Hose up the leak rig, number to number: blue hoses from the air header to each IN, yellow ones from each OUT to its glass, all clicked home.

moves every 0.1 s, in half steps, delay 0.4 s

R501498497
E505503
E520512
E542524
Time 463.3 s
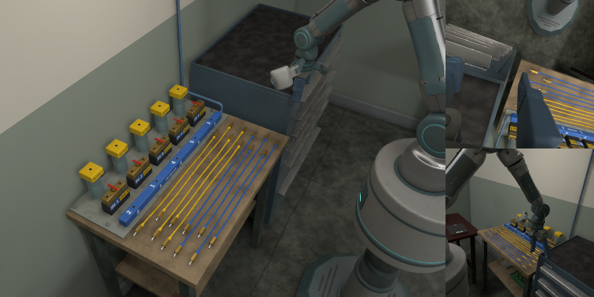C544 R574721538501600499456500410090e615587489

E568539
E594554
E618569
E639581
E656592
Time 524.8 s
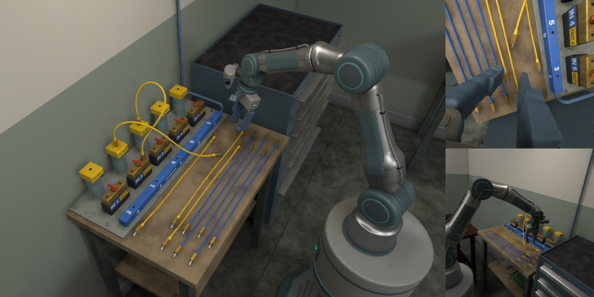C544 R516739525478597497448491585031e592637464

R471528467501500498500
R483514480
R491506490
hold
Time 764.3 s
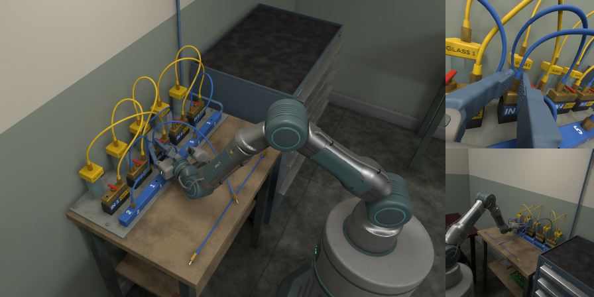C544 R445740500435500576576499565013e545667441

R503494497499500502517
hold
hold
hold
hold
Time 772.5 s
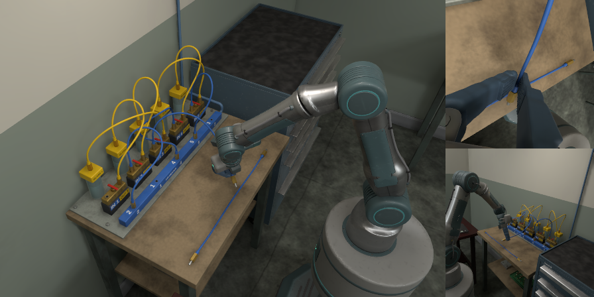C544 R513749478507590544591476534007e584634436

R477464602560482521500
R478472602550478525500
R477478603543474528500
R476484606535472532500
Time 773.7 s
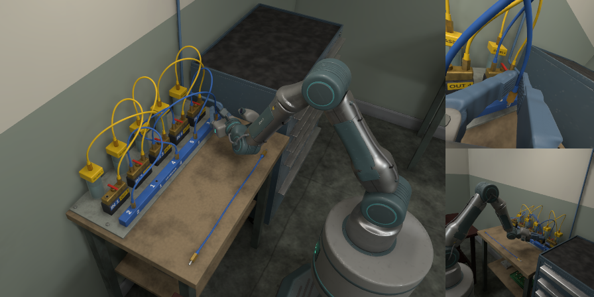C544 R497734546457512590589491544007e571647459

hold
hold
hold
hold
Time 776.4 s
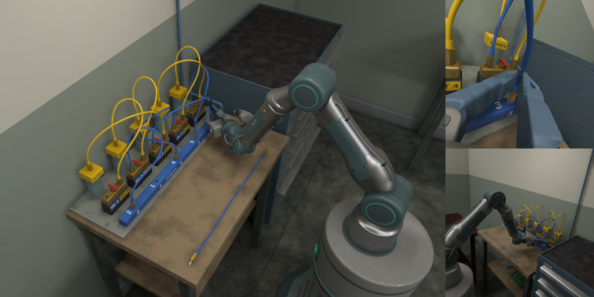C544 R494743553457510589589491544007e564656468

R499548502
hold
R499550502492500494500
R499546502
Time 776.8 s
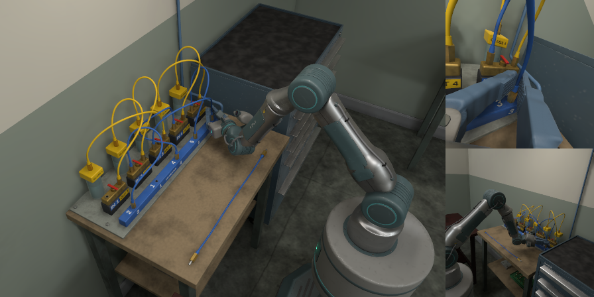C544 R494744553457511590589492544007e563657468

R498532499495498496500
R498516499497498496500
R501504498499500497500
R501496498501500498500
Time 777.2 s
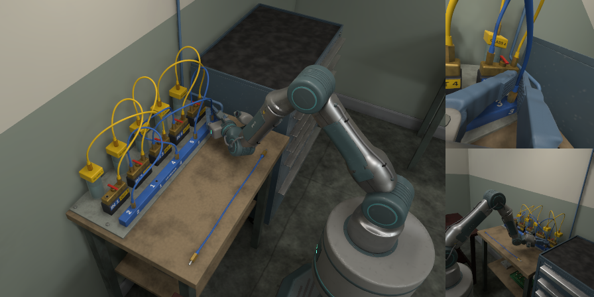C544 R494744553457510590590493544007e563658469

R501494498
hold
hold
R501494498502500501523
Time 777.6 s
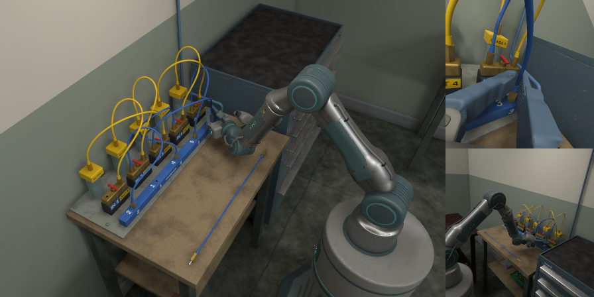C544 R494744553457510590589492544007e563657468

hold
hold
hold
R509492480
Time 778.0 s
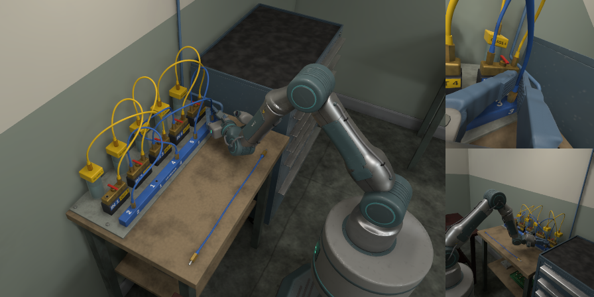C544 R494744553457511590589492544007e564656468

R525486446
R536478409498502499500
R536472382496504498500
R522478367492508498500
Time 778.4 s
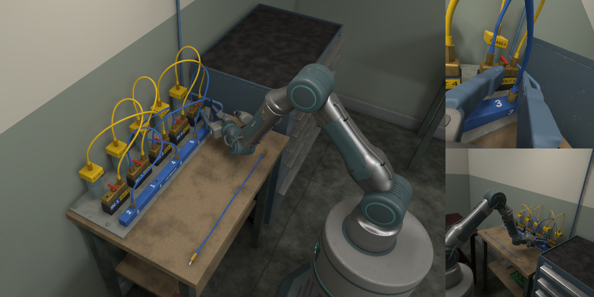C544 R494744553457510590589492544030e564656468

R506492358487514499500
R494504355483520499500
R489510355480524501500
R488514355475528504500
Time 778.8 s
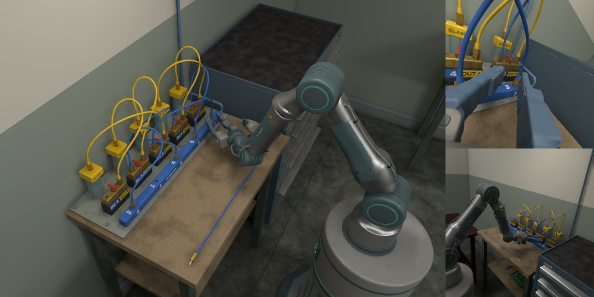C544 R500740533458512590590492543030e567649458

R487516355468534508500
R488516353459540511500
R487518351450542513500
R488518350441544512500
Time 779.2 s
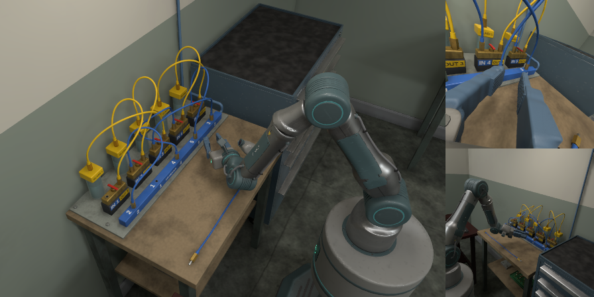C544 R499741504471523593595496530030e566644439

R487518349434544512500
R487520347429544511500
R485520344424540509500
R483516341422536505500
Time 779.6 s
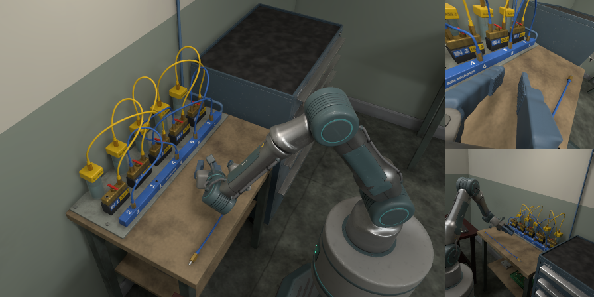C544 R496744474494548588600509502030e566645424

R483512341424532503500
R483512343427528500500
R482510342431522498500
R483508361443516497500
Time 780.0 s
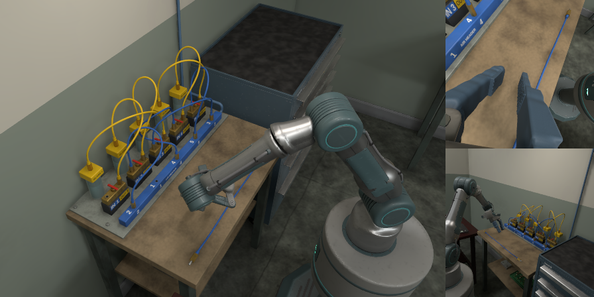C544 R493749442512584554594507468030e566644419

R489504390457510498500
R492502428471506499500
R495500460483502498500
R499498482
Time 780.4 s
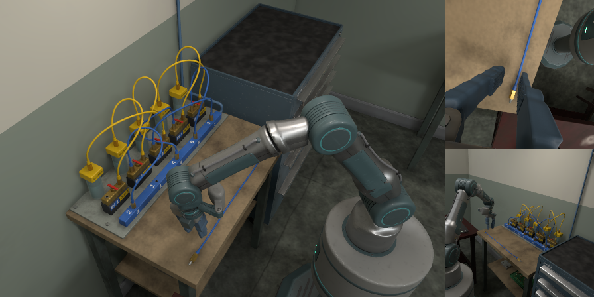C544 R490751410518598507587487452030e564647419

hold
hold
hold
R502498501499500502500
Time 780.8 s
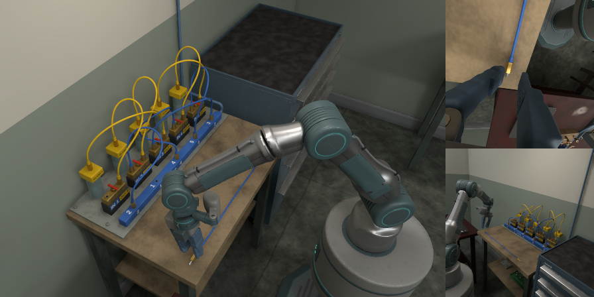C544 R488752397520597490585478453030e561649417

hold
R502496501
hold
hold
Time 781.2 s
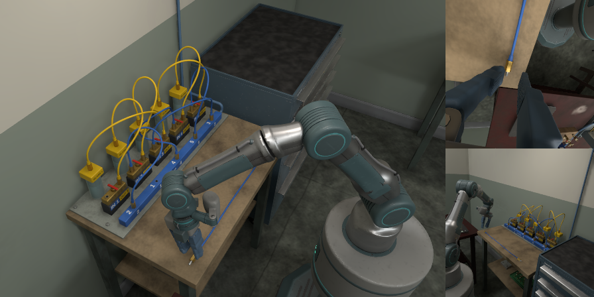C544 R488752396520597489585477453030e561649417

hold
hold
R503498503
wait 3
R504516512500500500490
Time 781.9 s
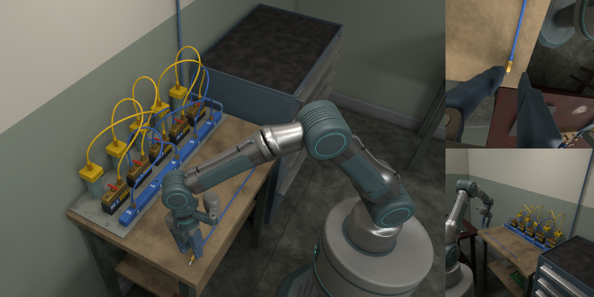C544 R488752396519598489585478453030e561649417

R505536523
R502550524
R502550518
R504540508
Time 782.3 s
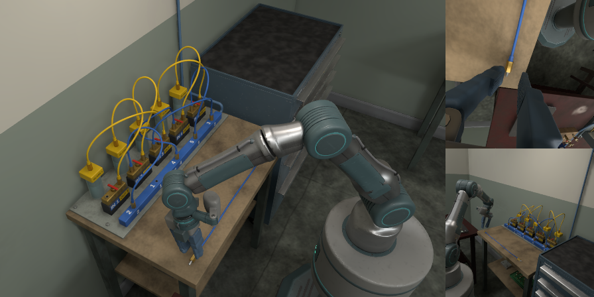C544 R488753397519598489585478453030e561649418

R503530503
R502514501
R502504501
hold
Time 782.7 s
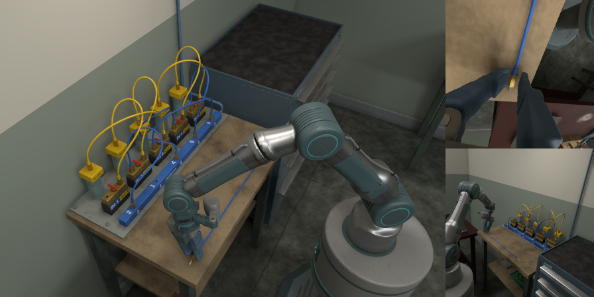C544 R488763401520597489585478453020e558652419

hold
R502504501499500502480
hold
hold
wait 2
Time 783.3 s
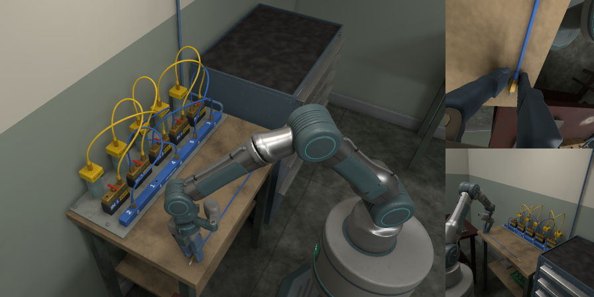C544 R488765401520597489585478453020e556653419

hold
hold
hold
R502496501
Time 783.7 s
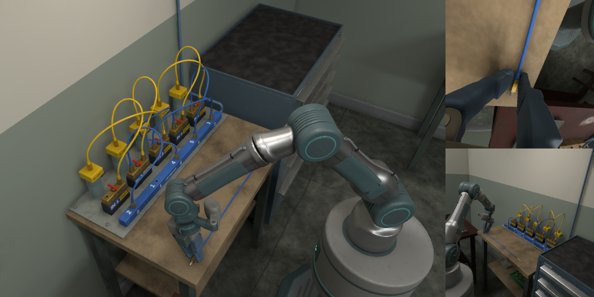C544 R488765401519598489585478453013e556653419

R502484501
R504468501
R507452505
R506458506
R504476506
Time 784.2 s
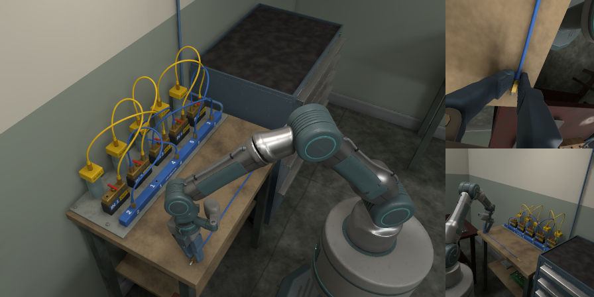C544 R488765401519598489585478453012e556653419

hold
hold
hold
R509514492
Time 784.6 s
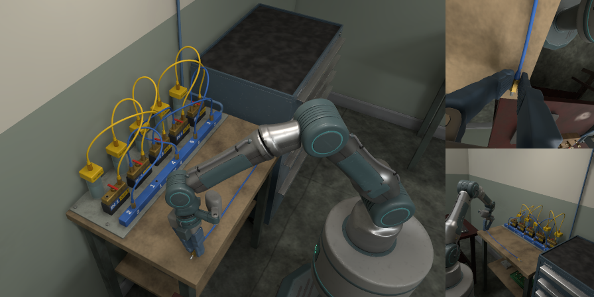C544 R489758402519598489585478453012e560649420

R513530486
R513536487
R506528496
R504516501
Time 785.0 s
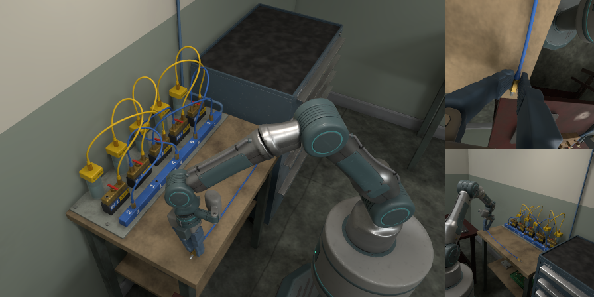C544 R489758402519598489585478453012e560649420

hold
hold
R502498501500502500510
R502498501500502500505
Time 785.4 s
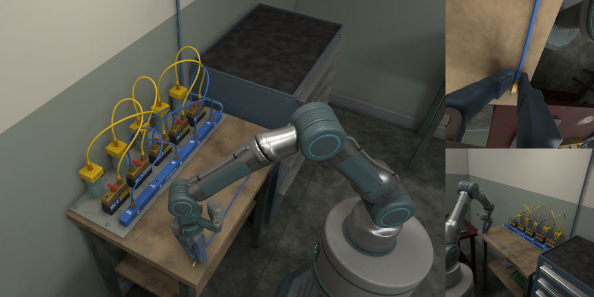C544 R490765400519598489585478453012e558651418

R502498501500500500500
hold
R502498501
hold
hold
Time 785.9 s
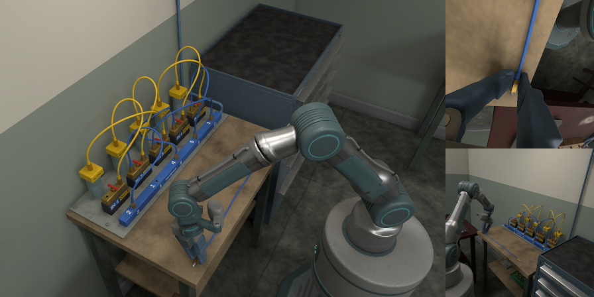C544 R491765400519598489585478452013e558651418

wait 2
R497484497495500490500
R489468494487500476500
R484470498488500478500
R486486504492500489500
R492500505
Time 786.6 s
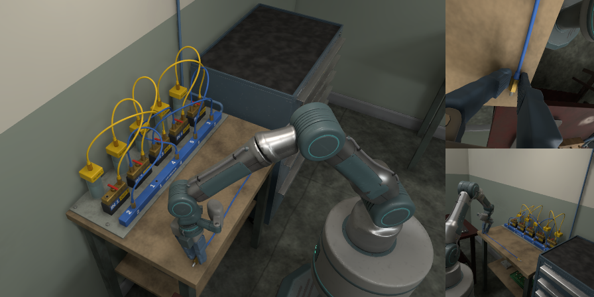C544 R490765400519598489585478452017e558651418

R498510503
hold
R502506501
R498506503
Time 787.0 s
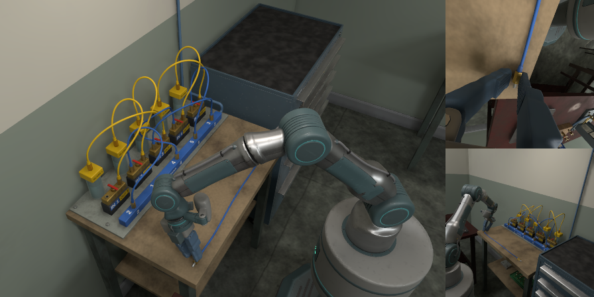C544 R487761399531593483582464454017e552657420

R491506506
R487506509
R489506510
R493504507
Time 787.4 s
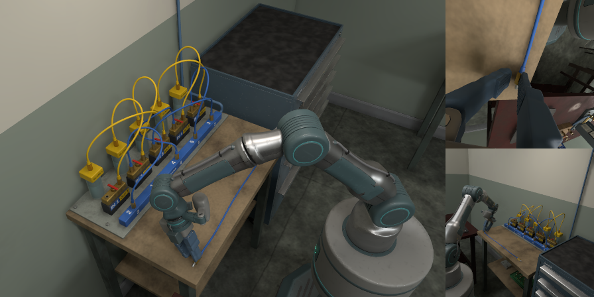C544 R487762400531593482581464454017e551658420

hold
R507482497
R513458494
R509448489505500510500
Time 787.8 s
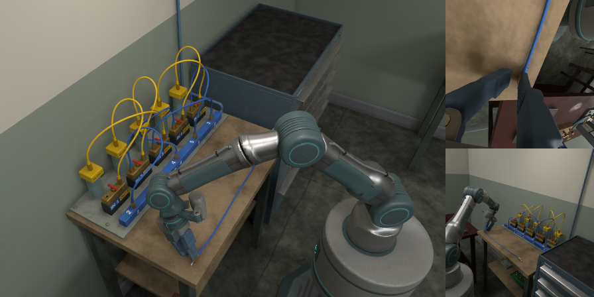C544 R484762401531593482581464454017e549660421

R500456488514500523500
R494474490512500523500
R497488496506500512500
hold
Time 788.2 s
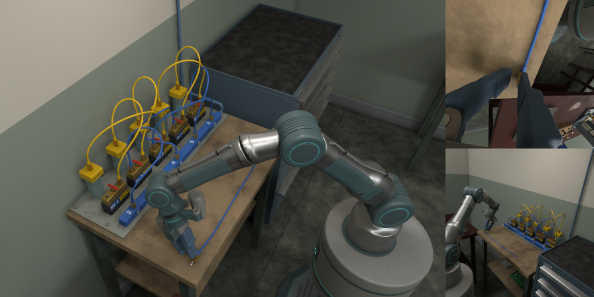C544 R484759401531593482581464454017e551658421

hold
hold
R518512504500500500503
R530530506
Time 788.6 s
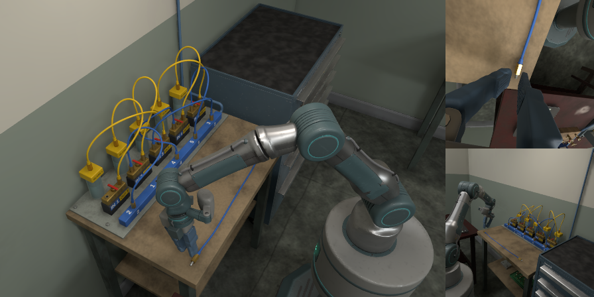C544 R484753399519597489585478452017e558652419

R532544507
R522544504
R512538502
R506528502
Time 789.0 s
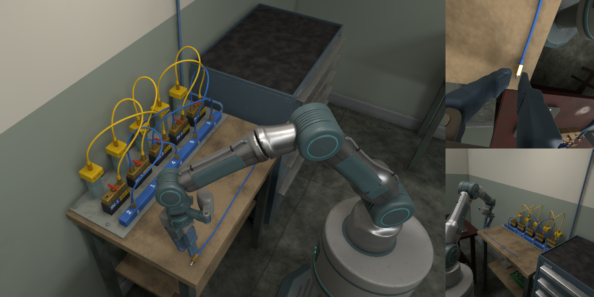C544 R485755399519597489585478452017e558651419

R502516501
R502504501
hold
hold
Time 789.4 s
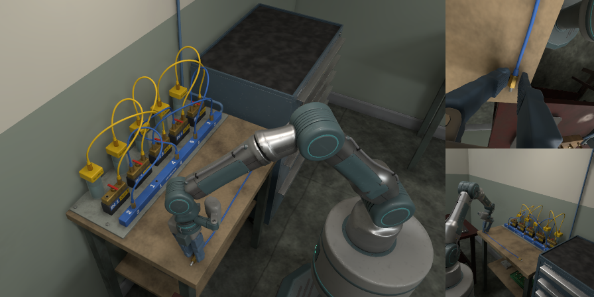C544 R489764400520597489585477452020e557652419

R502504501500500500490
R502504501499500502490
R502504501499500502490
R502504501499500502491
R502504501500500500493
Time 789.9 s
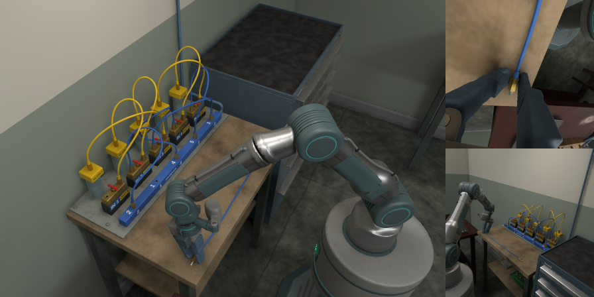C544 R489765400520597489585477452020e557652418

R502504501500500500494
R502504501500500500494
hold
R502496501
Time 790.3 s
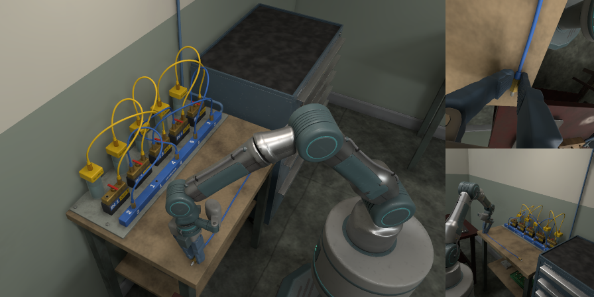C544 R489765400519598489585478452013e557652418

R502484501
R503466503
R506452507
R506458507
R505478504
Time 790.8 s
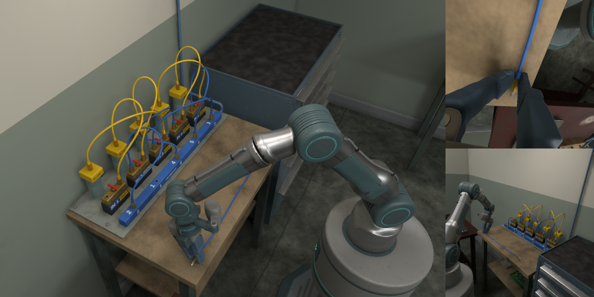C544 R489765400520597489585477452013e557653418

hold
R502498501
hold
R489478507503494503500
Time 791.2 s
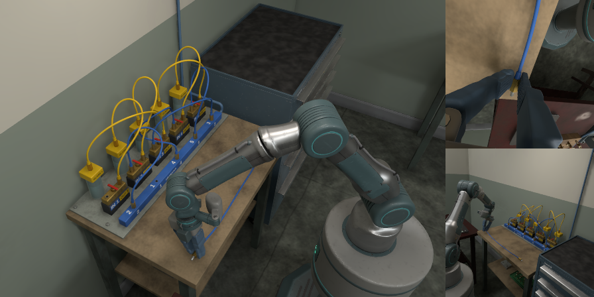C544 R490758401519598489585478452013e560649419

R463448519513486511500
R440420529527472518500
R429406535541460523500
R423406536553454525500
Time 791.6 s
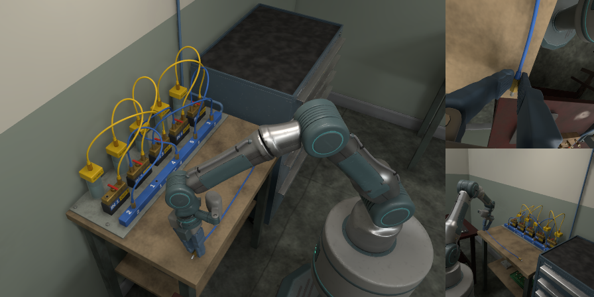C544 R489758401519597489585478452013e560649419

R419414535560452523500
R415428530563456519500
R405446523566458516500
R398466515571462513500
